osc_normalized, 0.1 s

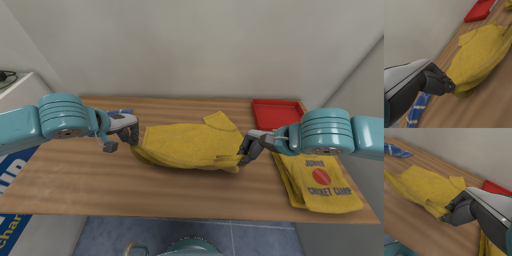R 357 -144 172, -25 38 -89, 96 0 -27, 0, tips 15 39 125, 22 50 125, 4 46 125. L 419 187 174, -5 1 -100, -93 36 5, 0, tips 14 -46 124, 22 -48 125, 4 -46 124. Base. Head 0 50. Camera 138 0 580, 64 0 -77, 0 -100 0

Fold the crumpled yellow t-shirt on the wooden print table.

[-0.019, 0.001, -0.023, -0.001, 0.007, -0.004, 1.00, 0.000, 0.000, 0.000, 0.000, 0.000, 0.000, 0.000, 0.000, 0.000, -0.050, 0.010, -0.056, 0.004, 0.018, 0.011, 1.00, 0.000, 0.000, 0.000, 0.000, 0.000, 0.000, 0.000, 0.000, 0.000, 0.000, 0.000, 0.000, 0.000, 0.000]
